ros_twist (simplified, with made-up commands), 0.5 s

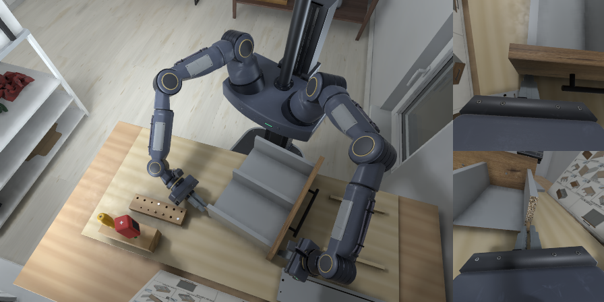R 625 69 46, 0 95 -31, 96 8 26, 6. L 596 384 80, 4 -51 -86, -100 -9 0, 0. Base. Camera 813 342 988, -39 -32 -86, -61 79 -2

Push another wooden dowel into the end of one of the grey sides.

right_twist: {linear: {x: 0.000, y: 0.000, z: 0.001}, angular: {x: -0.01, y: 0.00, z: 0.00}}
right_gripper: {position: 0.018}
left_twist: {linear: {x: 0.000, y: 0.000, z: 0.000}, angular: {x: 0.00, y: 0.00, z: 0.00}}
left_gripper: {position: 0.000}
cmd_vel: {linear: {x: 0.000, y: 0.000}, angular: {z: 0.002}}
